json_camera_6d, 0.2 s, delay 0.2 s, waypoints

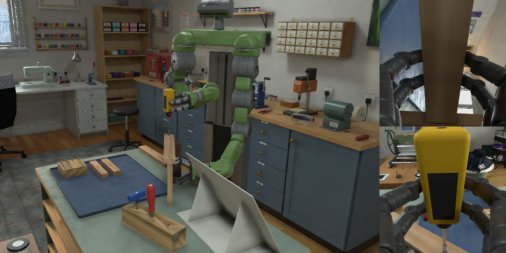R -100 -102 1638, -83 30 -47, -54 -25 80, 34, tips 18 -24 145, 18 26 146, -18 26 145, -18 -24 145. L -89 210 1609, -100 3 -9, -1 -96 -29, 42, tips 17 30 144, 18 -28 144, -18 -29 144, -18 30 145. Base. Camera 747, 2 -96 -28
{"right": {"position": [-0.100, -0.102, 1.638], "rotation": [-0.125, -0.922, -0.367, -0.541, -0.246, 0.804], "gripper": 0.034, "thumb": [0.018, -0.024, 0.145], "index": [0.018, 0.026, 0.146], "middle": [-0.018, 0.026, 0.145], "ring": [-0.018, -0.024, 0.145]}, "left": {"position": [-0.089, 0.210, 1.609], "rotation": [0.093, 0.287, -0.953, -0.008, -0.957, -0.289], "gripper": 0.042, "thumb": [0.017, 0.030, 0.144], "index": [0.018, -0.028, 0.144], "middle": [-0.018, -0.029, 0.144], "ring": [-0.018, 0.030, 0.145]}, "base": [0.000, 0.000, 0.000]}

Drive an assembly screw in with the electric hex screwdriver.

{"right": {"position": [-0.099, -0.101, 1.639], "rotation": [-0.125, -0.917, -0.378, -0.541, -0.256, 0.801], "gripper": 0.019, "thumb": [0.018, 0.021, 0.119], "index": [0.018, -0.035, 0.095], "middle": [-0.018, -0.033, 0.094], "ring": [-0.018, 0.034, 0.099]}, "left": {"position": [-0.089, 0.211, 1.610], "rotation": [0.094, 0.290, -0.952, -0.012, -0.956, -0.292], "gripper": 0.028, "thumb": [0.019, -0.017, 0.119], "index": [0.020, 0.032, 0.099], "middle": [-0.016, 0.031, 0.098], "ring": [-0.016, -0.031, 0.100]}, "base": [0.000, 0.000, 0.000]}
